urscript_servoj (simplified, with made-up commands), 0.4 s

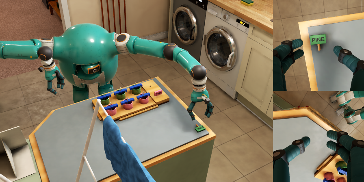R joints 140 79 -83 126 121 -87 -74, 379 -154 149, -6 6 -100, -86 50 9, 31, tips 0 -25 146, 12 24 147, -12 23 147. L joints 105 81 -61 49 -94 87 -88, 640 568 102, 23 8 -97, 17 -98 -4, 59, tips 0 38 146, 12 -37 146, -12 -37 147. Torso joints 340. Base. Camera 1677 145 1120, -78 8 -62, 12 99 -2
right: servoj([2.4350, 1.3870, -1.4520, 2.2032, 2.1098, -1.5159, -1.2897])
right: rq_move(192)
right: set_thumb([0.000, -0.025, 0.146])
right: set_index([0.012, 0.024, 0.147])
right: set_middle([-0.012, 0.023, 0.147])
left: servoj([1.8333, 1.4208, -1.0591, 0.8558, -1.6334, 1.5106, -1.5291])
left: rq_move(137)
left: set_thumb([0.000, 0.038, 0.146])
left: set_index([0.012, -0.037, 0.146])
left: set_middle([-0.012, -0.037, 0.147])
set_torso([0.340])
set_base([0.000, 0.000, 0.0000])

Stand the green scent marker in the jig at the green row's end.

right: servoj([2.4343, 1.3876, -1.4521, 2.2027, 2.1102, -1.5157, -1.2910])
right: rq_move(190)
right: set_middle([-0.012, 0.024, 0.147])
left: servoj([1.7469, 1.4199, -1.0573, 0.9019, -1.6421, 1.3645, -1.5000])
left: rq_move(136)
set_base([0.000, 0.000, 0.0001])
